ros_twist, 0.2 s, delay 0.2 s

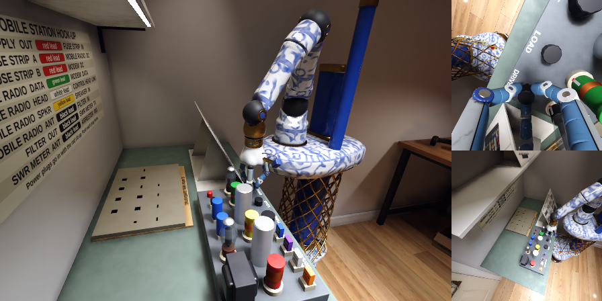R 392 181 82, -3 1 -100, 96 -27 -4, 18, tips 0 -17 146, 13 8 145, -17 8 146. Base. Camera 795 711 497, -45 -80 -40, -88 48 3

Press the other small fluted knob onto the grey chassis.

twist: {linear: {x: 0.004, y: 0.001, z: -0.006}, angular: {x: 0.00, y: 0.00, z: 0.00}}
gripper: {position: 0.003}
thumb: {thumb_x: 0.000, thumb_y: 0.000, thumb_z: 0.000}
index: {index_x: 0.000, index_y: 0.000, index_z: 0.000}
middle: {middle_x: 0.000, middle_y: 0.000, middle_z: 0.000}
cmd_vel: {linear: {x: 0.000, y: 0.000}, angular: {z: 0.00}}
